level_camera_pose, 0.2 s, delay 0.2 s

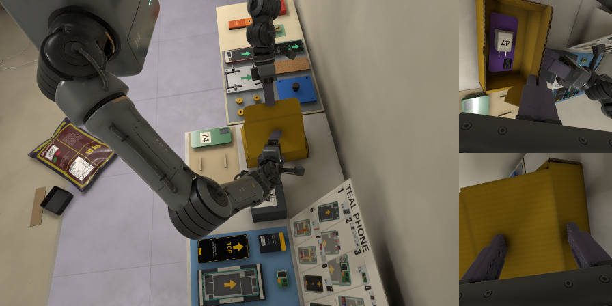R 40 987 602, 25 51 82, 7 84 -54, 86. L 19 871 701, 7 81 -58, 10 -59 -80, 2. Base. Camera 1868, -11 85 51, 99 13 0
R510747400525551582507584446086 L505718425507581442510441420002 B500500500

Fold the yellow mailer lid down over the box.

R510747401525552582507583445086 L504720427509566425508425435005
